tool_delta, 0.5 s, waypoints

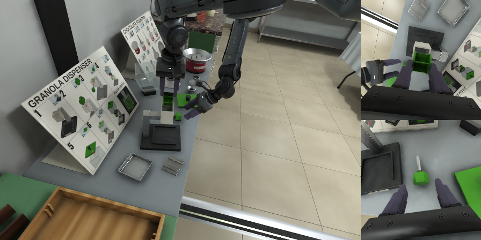R 101 611 755, -71 71 1, 1 0 100, 62. L 3 418 624, 0 100 0, -100 0 -3, 38. Base. Camera 667, 7 66 75, 99 -11 0

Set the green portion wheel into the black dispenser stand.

R500500500 L500500523500500499492 B500500500
